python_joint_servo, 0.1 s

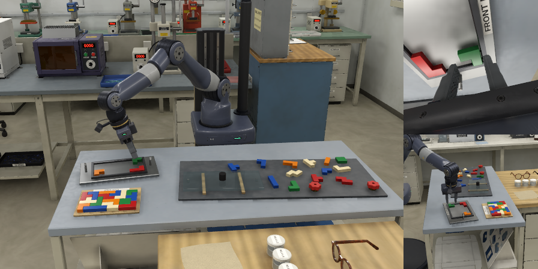R joints 46 59 48 11 89 34, 474 -370 54, -5 31 -95, -99 -15 0, 40. Torso joints 424. Base. Camera 1923 -259 716, -92 9 -38, 10 99 0
arm.servo_j([0.802, 1.032, 0.830, 0.184, 1.545, 0.587])
arm.gripper.move(0.040)
torso.move(0.424)
base.move(0.000, 0.000, 0.000)

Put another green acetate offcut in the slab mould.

arm.servo_j([0.753, 0.961, 0.900, 0.150, 1.545, 0.492])
arm.gripper.move(0.043)
